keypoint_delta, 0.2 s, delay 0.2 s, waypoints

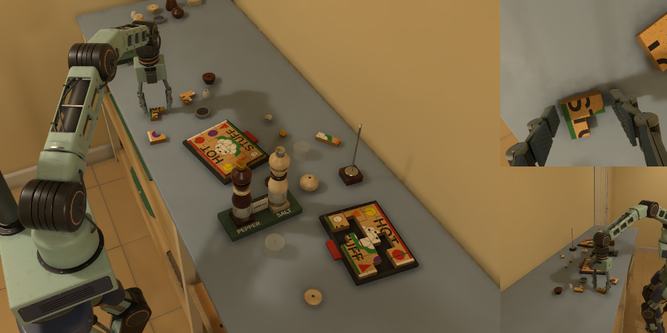R -314 1102 1360, 0 100 0, 98 0 20, 67. Base. Camera 1135, 0 72 70, 100 0 0

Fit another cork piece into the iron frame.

R500502501521500502479500494 B500500500
